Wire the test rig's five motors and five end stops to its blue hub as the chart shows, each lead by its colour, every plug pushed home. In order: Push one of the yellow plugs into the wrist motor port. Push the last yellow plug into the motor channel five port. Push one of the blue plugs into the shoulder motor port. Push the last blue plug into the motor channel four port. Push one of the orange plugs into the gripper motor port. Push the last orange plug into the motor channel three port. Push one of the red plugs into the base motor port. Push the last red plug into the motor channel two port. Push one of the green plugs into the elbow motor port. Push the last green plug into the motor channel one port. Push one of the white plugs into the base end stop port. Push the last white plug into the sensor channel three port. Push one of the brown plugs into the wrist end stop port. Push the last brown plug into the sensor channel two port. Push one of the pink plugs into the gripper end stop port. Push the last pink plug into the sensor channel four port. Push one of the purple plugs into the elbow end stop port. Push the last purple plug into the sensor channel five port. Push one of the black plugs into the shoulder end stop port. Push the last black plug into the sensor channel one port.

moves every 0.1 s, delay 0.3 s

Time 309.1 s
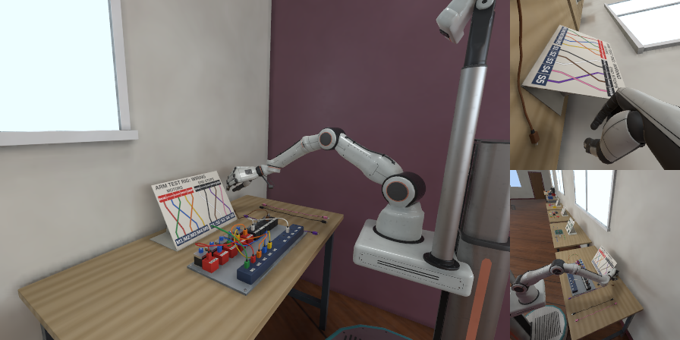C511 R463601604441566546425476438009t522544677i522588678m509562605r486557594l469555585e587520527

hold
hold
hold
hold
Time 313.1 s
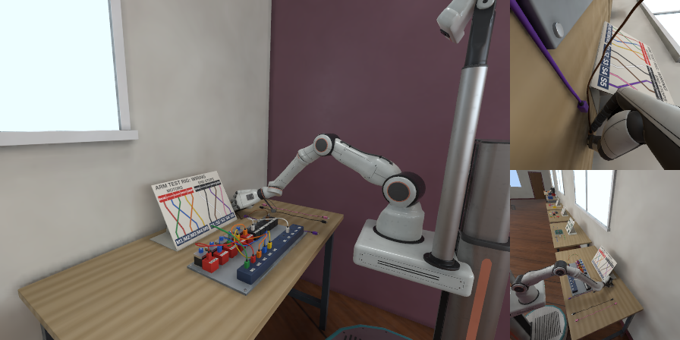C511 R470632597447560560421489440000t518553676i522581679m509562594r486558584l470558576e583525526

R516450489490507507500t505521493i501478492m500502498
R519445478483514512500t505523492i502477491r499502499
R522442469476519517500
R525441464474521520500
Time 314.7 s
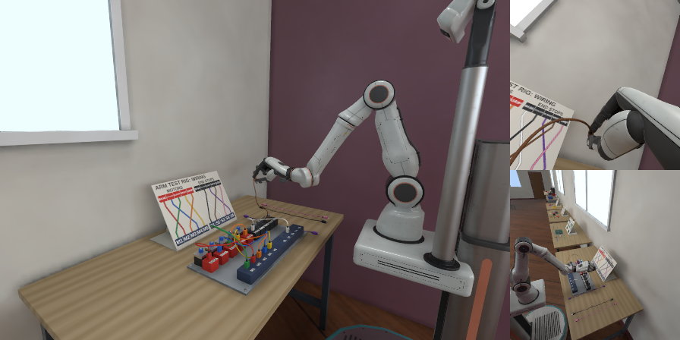C511 R504570549436560549467422553000t517552676i523579678m509564589r485561580l469560572e615475479

R525496462483517512500
R524499463484517511500
R523502463483518509500
R522507464482519507500
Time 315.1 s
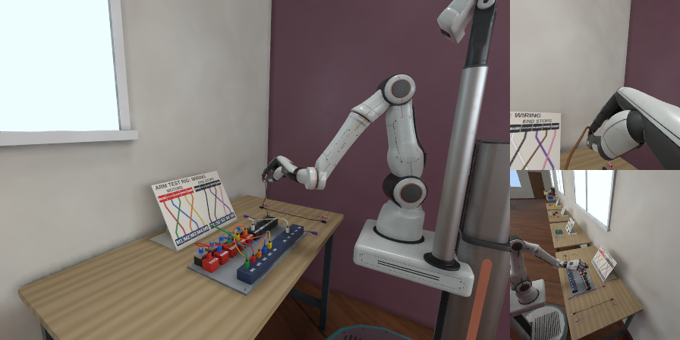C511 R515565532436557551500433574000t517552676i523579678m509564589r485561580l469560572e623472469

R522510464481520505500
R522517464479522504500
R522525463477525504500
R519537467477526503500i504477491
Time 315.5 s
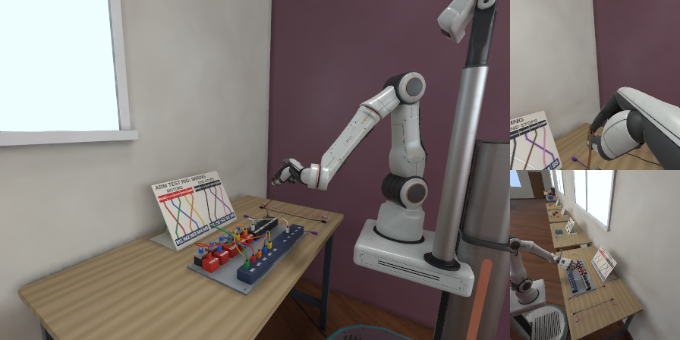C511 R524566517440559554527452583000t517552676i523579678m509564589r485561580l469560572e626472465

R512552479480522503500
R505564490484517503500
R501567498489511502500
R501561500493506501500
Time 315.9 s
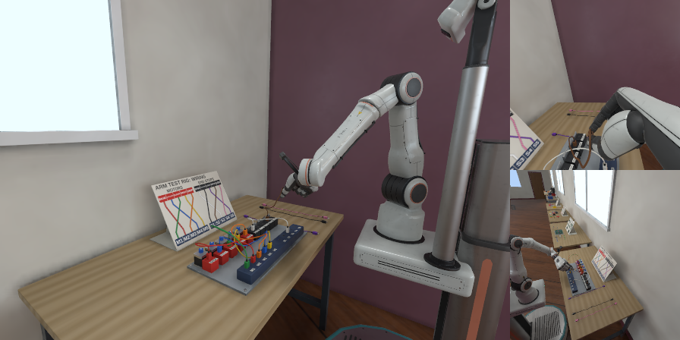C511 R535578499455572553563484576000t517552676i523579678m509564589r485561580l469560572e621473461

R501545501
R501528500
R501512500498499501500
hold
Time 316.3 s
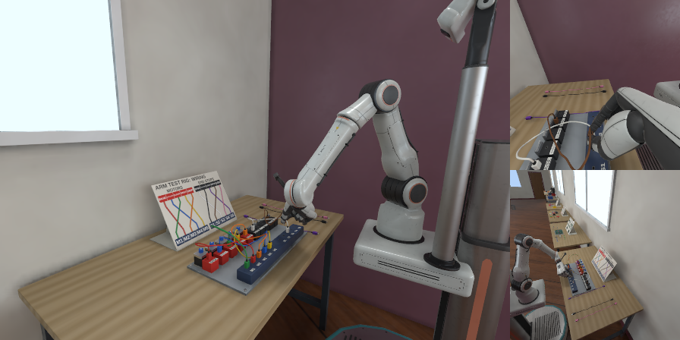C511 R536606496461578549577498564000t518552676i524579678m509564589r485561580l469560572e601480457

Rt506522492i503478491
Rt505515496i502485495r500501499
Rt505511497i501489496
hold
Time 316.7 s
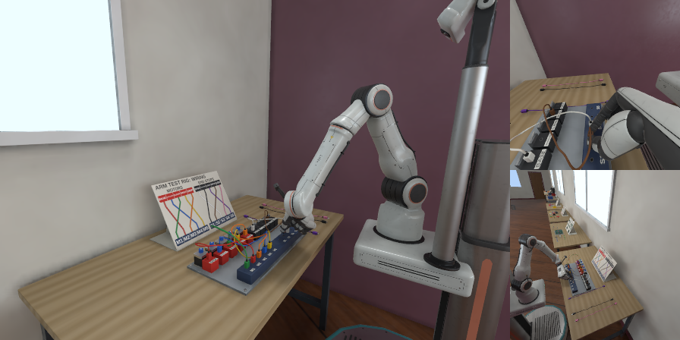C511 R536614496460578548577499564000t518552676i524579678m509564589r485561580l469560572e597483456

R501499502
Rt503512497
hold
hold
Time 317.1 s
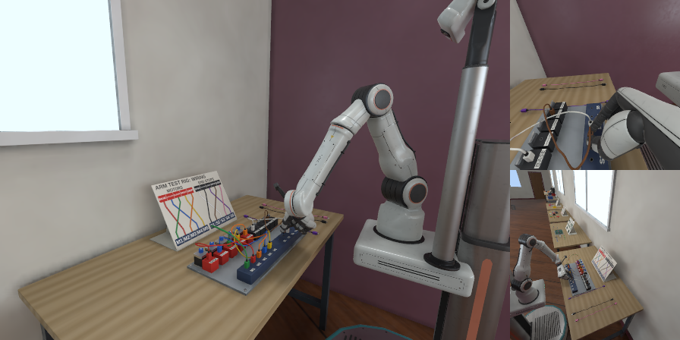C511 R536614496460579547576500564000t518551676i523579678m509564589r486562579l469560572e597483456

hold
R500502502499500499500
R499503503498500498500
R500504503498500498500
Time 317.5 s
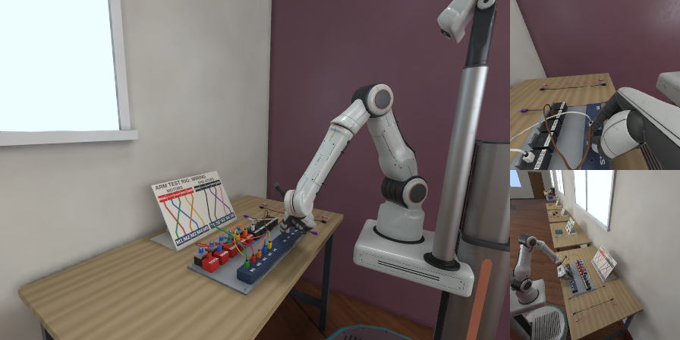C511 R536614497460579547576500564000t518550677i523579678m509564589r486562579l469559572e597483457

R501504501
R501503500
R501502500
R501502500
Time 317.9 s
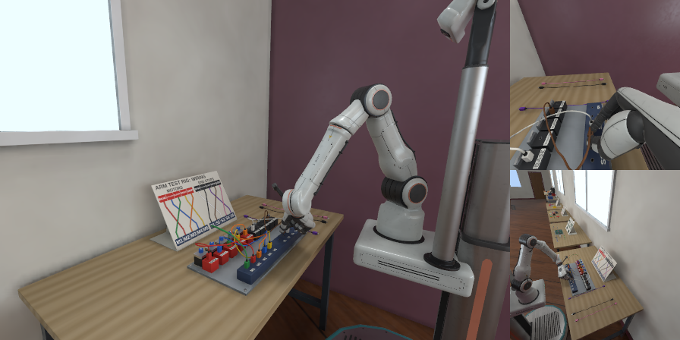C511 R536615497462580546577499564000t518550677i523579678m509564589r486562579l469559572e596483457

R501503501
Rt502515496i502487496
Rt502517495i503485495
Rt502520494i503483494
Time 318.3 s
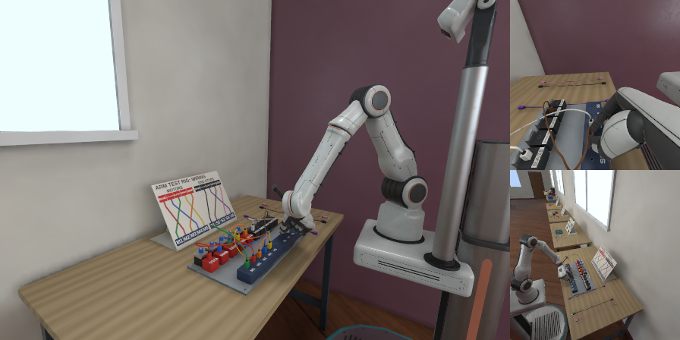C511 R536616497462580546576499564000t518550677i523579678m509564589r486562579l469559572e595483457

Rt503521492i503480492
Rt503524491i503478491
Rt504524491i504477490
Rt504526491i504475490
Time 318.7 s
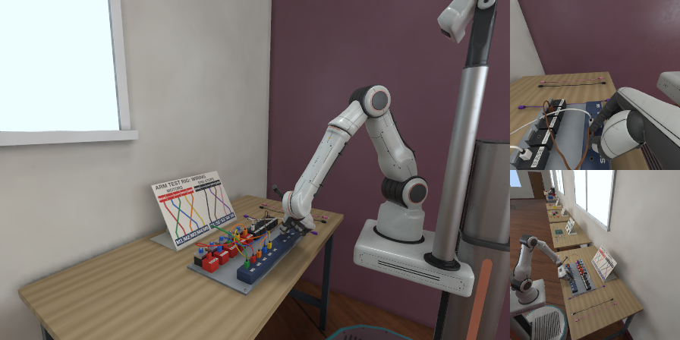C511 R536616497462580546576499565000t518551677i524579678m509564589r486562579l469559572e595484457

R501503501t505531488i505471487
R501504501
R500506501
R501506502i502471487
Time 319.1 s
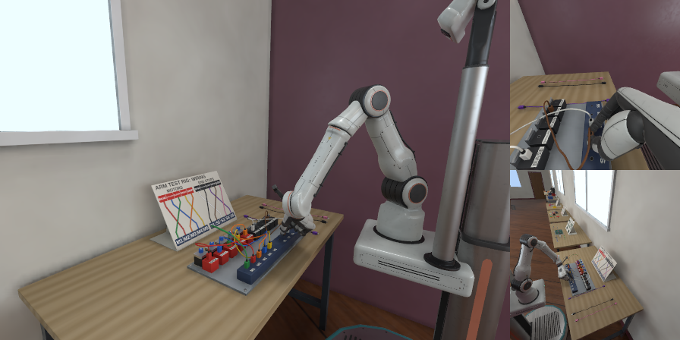C511 R536616497462580546576499564000t517551676i523578678m509564589r486562579l469559572e595484457

R501507502
R501509503t507530489
R501510503
R500510502
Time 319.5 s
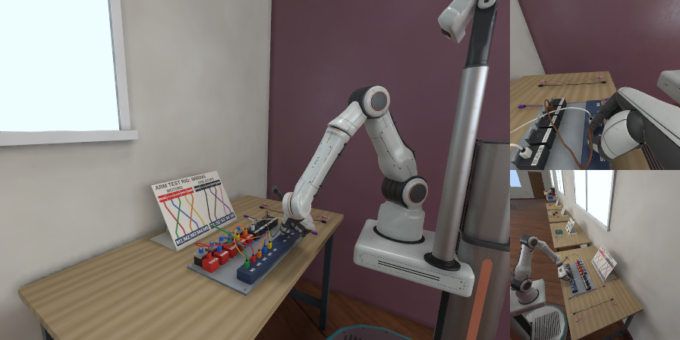C511 R536617497462580546576500565000t517553676i527578678m509564589r486562579l469559572e594484457

hold
hold
R500504503t507528490i502471487m500500501r500499500l500500501
R500501503t506516495i501483493m500499506r500497503l500500503
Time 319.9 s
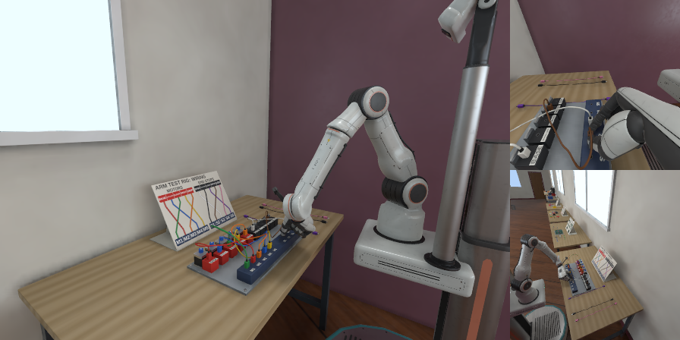C511 R536618497462580546576500565000t517553676i526579678m509564589r486562579l469559572e593485456

R500499503t504500499i498499498m499498512r500497510l502496506
R500496502t503492501i496508500m499501511r500498508l501496510
R500496502t504492501i497509500m500500509r500499505l500498505
R501494500t504493501i497509500m500500503r500500503l500500502
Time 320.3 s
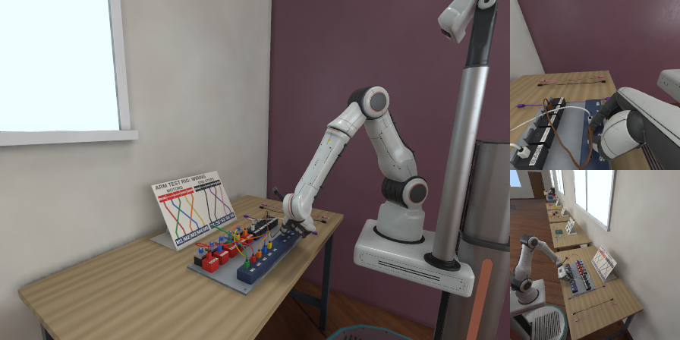C511 R536618497462580546576500565000t518553676i528579679m509563591r486560580l468559573e594484456

R509489495t501498500i498503500m500499502r500500503l501500503
R517481490501498499500m500499502r500500503l501500502
R520473488502496499500t499501500r500500503l501500503
R517466490504494498500
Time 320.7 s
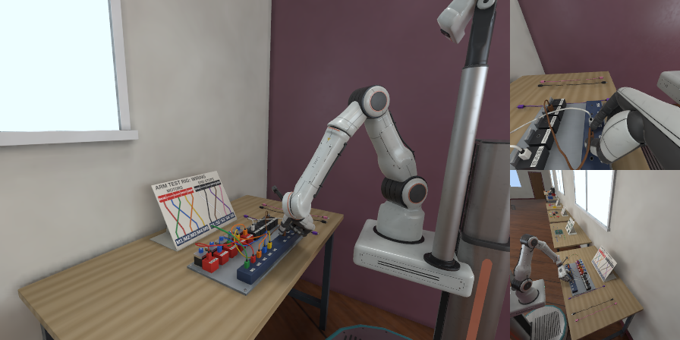C511 R536617497462581546576499564008t521545676i523587678m509563603r486558589l469556581e595484457

R509458500508490497500i500499500r500499502
R498455514513485495500
R486468534519480493500
R477485551523477491500
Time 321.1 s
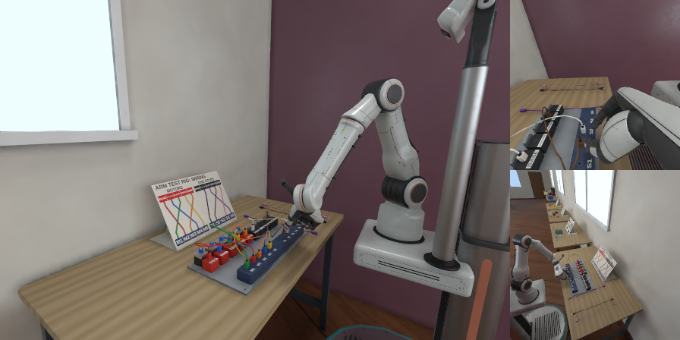C511 R543606492461580546572496569009t522544677i522589678m509562605r486558593l470555584e607478457

R474495556524478491500
R476497554523479492500
R479498551521480494500
R481499551518481495500
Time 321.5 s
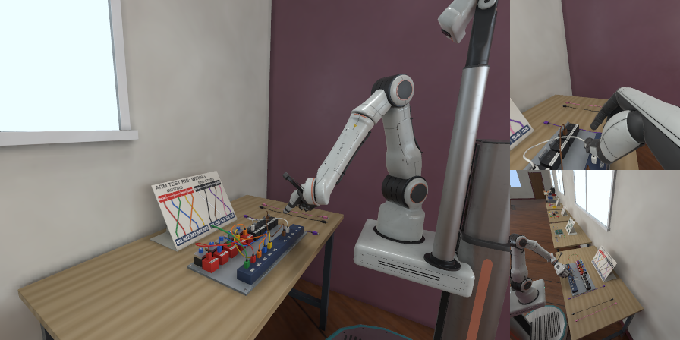C511 R538592505456573552549471582009t521545677i522588678m509562605r486557594l470556585e613475460

R481500553516482495500
R481500554514484495500
R482500554513485496500
R483501555513484496500
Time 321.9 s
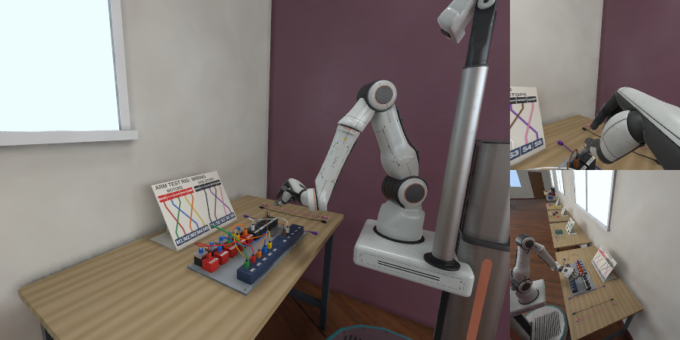C511 R529591526449565557521445581008t521545677i522588678m509562605r486557594l470556585e603479467

R486502552513484496500
R488502551513484497500
R490503551512483497500
R491504550513482497500
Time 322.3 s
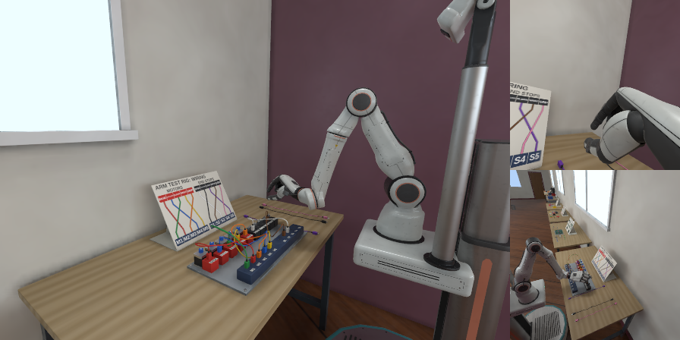C511 R520591553440558555493428569008t521545677i522588678m509562605r486557594l470556585e598483484

R492504551514481496500
R494505549516480495500
R497506547518479495500
R498507545520479494500
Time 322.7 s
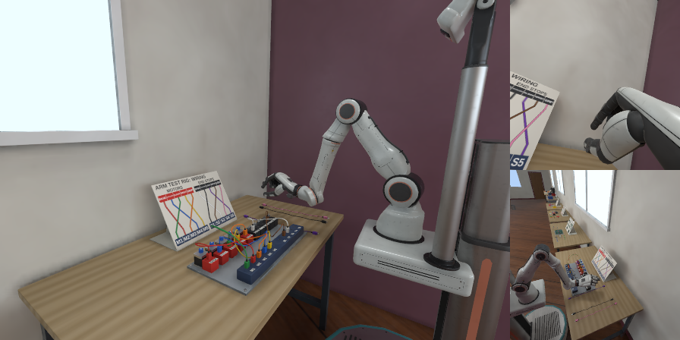C511 R514592574431553549472418550008t521545677i522588678m509562605r486557594l470556585e599490505

R499507543521479493500
R500506542522479493500
R501507540523479491500
R501508537525480489500
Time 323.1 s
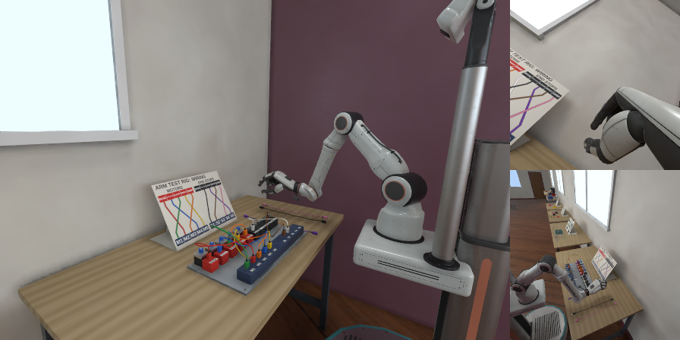C511 R511595594422549539453413515008t521545677i522588678m509562605r486557594l470556585e605502526

R502508535527481487500
R502509534528482486500
R502509532529483485500
R502508529528484486500
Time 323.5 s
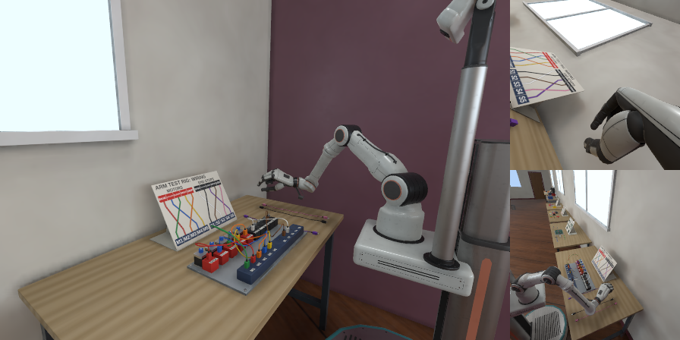C511 R510598611418549531443423470008t521545677i522588678m509562605r486557594l470556585e610516539

R501506527527485487500
R501506523523487488500
R501504517518491491500
R500502511513495494500
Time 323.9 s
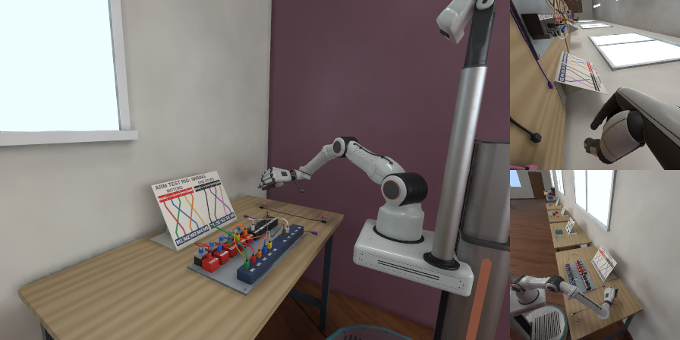C511 R511602625422554530444458429008t521545677i522588678m509562605r486557594l470556585e611531546

R500499505506498497500
hold
hold
hold
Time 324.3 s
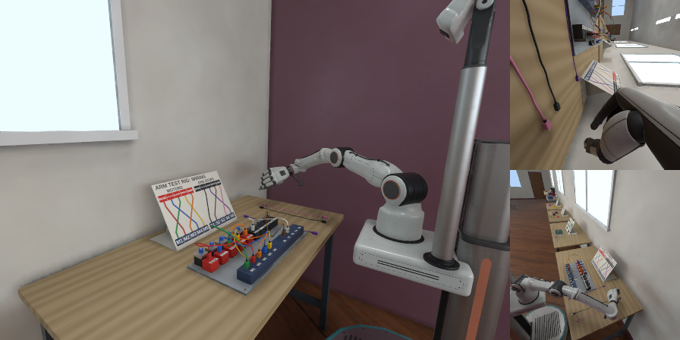C511 R512605633425557533453488413008t521545677i522588678m509562605r486557594l470556585e609542549

hold
R500499498
R499499497
R499498497
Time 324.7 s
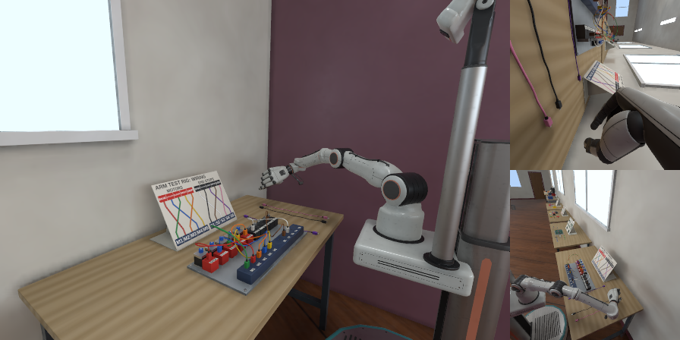C511 R512605634425558533453490413008t521545677i522588678m509562605r486557594l470556585e609543549

hold
hold
hold
R505513497
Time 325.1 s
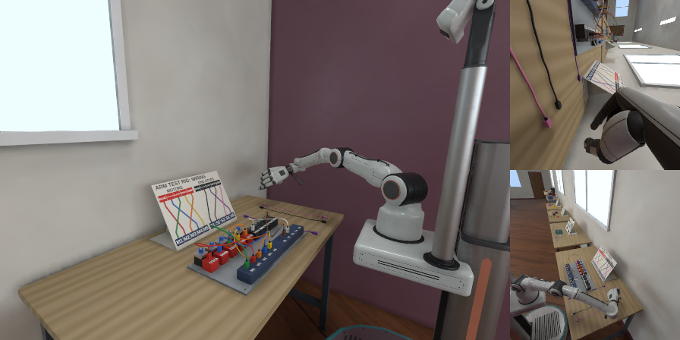C511 R512605633425558533453489413008t521545677i522588678m509562605r486557594l470556585e609542549

R511529495500499500500
R516545494500498501500
R517550494501498501500
R513544495
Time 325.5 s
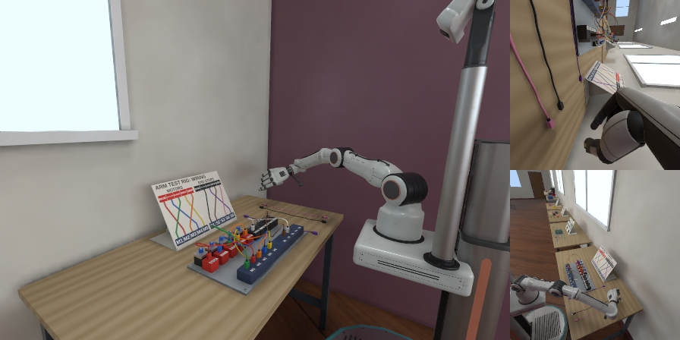C511 R513609633426558533453489413008t521545677i522588678m509562605r486557594l470556585e609542549

R506530496
R502521497
R501515498
R501508499
